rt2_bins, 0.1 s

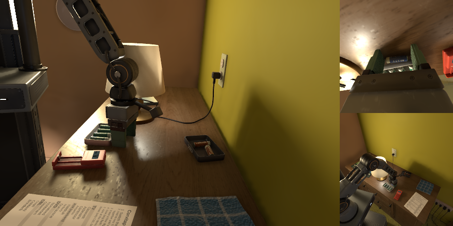R 268 441 12, 0 0 -100, 86 -51 0, 64. Camera 851 361 299, -88 33 -34, 33 94 5

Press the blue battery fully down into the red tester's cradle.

0 128 128 128 128 128 128 153
